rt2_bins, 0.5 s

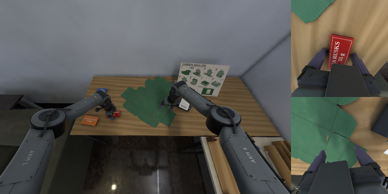R 613 -181 61, 0 14 -99, 0 -99 -14, 94. L 569 288 14, 0 0 -100, -100 -5 0, 85. Base. Head 0 57. Camera 230 0 827, 54 0 -84, 0 -100 0

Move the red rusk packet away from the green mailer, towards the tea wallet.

0 128 128 128 128 128 128 0 128 128 128 128 127 128 41 128 128 128 128 128
